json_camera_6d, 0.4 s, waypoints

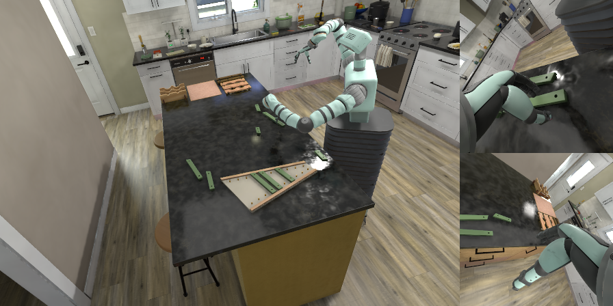R 507 -636 1759, 12 78 61, -85 -23 47, 81, tips 13 -10 103, 18 89 104, 3 90 105. L 335 -238 1735, 14 78 61, -53 58 -62, 42, tips 13 -12 105, 17 -67 105, 3 -66 105. Base. Camera 976, -12 -78 -61
{"right": {"position": [0.507, -0.636, 1.759], "rotation": [-0.507, 0.575, -0.642, -0.853, -0.232, 0.467], "gripper": 0.081, "thumb": [0.013, -0.010, 0.103], "index": [0.018, 0.089, 0.104], "middle": [0.003, 0.090, 0.105]}, "left": {"position": [0.335, -0.238, 1.735], "rotation": [0.839, 0.236, -0.490, -0.527, 0.579, -0.623], "gripper": 0.042, "thumb": [0.013, -0.012, 0.105], "index": [0.017, -0.067, 0.105], "middle": [0.003, -0.066, 0.105]}, "base": [0.000, 0.000, 0.000]}

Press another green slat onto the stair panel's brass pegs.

{"right": {"position": [0.507, -0.636, 1.760], "rotation": [-0.507, 0.575, -0.642, -0.854, -0.231, 0.467], "gripper": 0.081, "thumb": [0.013, -0.010, 0.103], "index": [0.018, 0.089, 0.104], "middle": [0.003, 0.090, 0.105]}, "left": {"position": [0.363, -0.300, 1.807], "rotation": [0.530, 0.462, -0.711, -0.838, 0.415, -0.355], "gripper": 0.042, "thumb": [0.012, -0.012, 0.105], "index": [0.017, -0.067, 0.106], "middle": [0.003, -0.067, 0.105]}, "base": [0.000, 0.000, 0.000]}
